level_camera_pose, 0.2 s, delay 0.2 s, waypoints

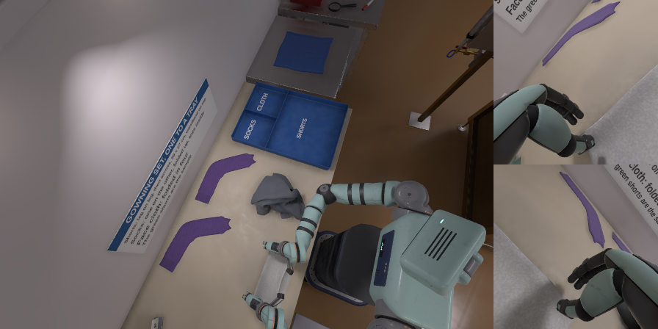R 6 1174 63, 0 100 0, -93 0 37, 26, tips 13 20 104, 18 59 106, 4 59 105. L -80 1174 -140, 0 100 0, 93 0 -37, 26, tips 13 -20 104, 18 -58 105, 3 -59 105. Base. Camera 1213, -9 92 39, 100 10 0
R502793266500600500407500537026t500500500i500500500m500500500 L480794215500600500593500463026t500500500i500500500m500500500 B500500500

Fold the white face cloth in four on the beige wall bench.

R502798266500600500407500537026m500501500 L480799215501600500593499464026t500500501i500499499
